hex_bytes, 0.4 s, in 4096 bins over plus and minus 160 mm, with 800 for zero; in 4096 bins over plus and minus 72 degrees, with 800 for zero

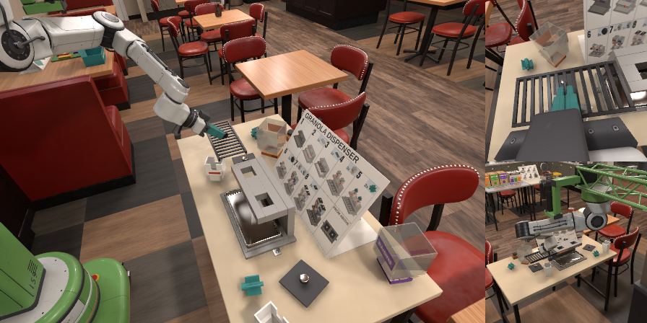R -138 592 897, 68 70 23, 33 0 -95, 5. Base. Camera 1549, -6 63 77, 100 9 0

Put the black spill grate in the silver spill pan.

6F6C8F6AB80080B7FFFFC800800800
